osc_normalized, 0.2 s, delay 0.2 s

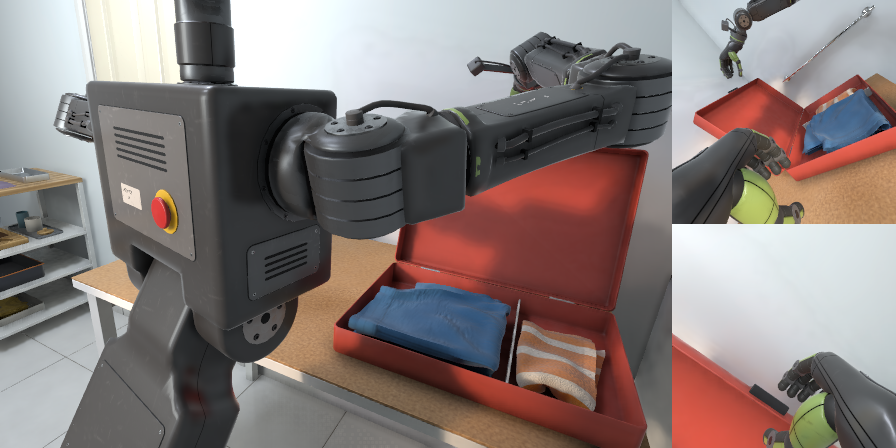R 720 -153 452, 50 12 -86, 84 20 51, 46, tips 15 16 125, 21 77 125, 4 77 126, -12 78 122, -28 80 110. L 373 225 201, 26 -39 -88, -47 75 -47, 42, tips 15 -18 124, 21 -75 125, 4 -75 125, -13 -76 122, -28 -77 110. Base. Camera -253 -436 501, 73 61 -33, 65 -76 4

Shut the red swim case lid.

[0.054, 0.005, -0.013, 0.000, 0.000, 0.000, 0.04, 0.000, 0.000, 0.000, 0.000, 0.000, 0.000, 0.000, 0.000, 0.000, 0.000, 0.000, 0.000, 0.000, 0.000, 0.000, 0.000, 0.000, 0.000, 0.000, 0.000, 0.000, 0.13, 0.000, 0.000, 0.000, 0.000, 0.000, 0.000, 0.000, 0.000, 0.000, 0.000, 0.000, 0.000, 0.000, 0.000, 0.000, 0.000, 0.000, 0.000]
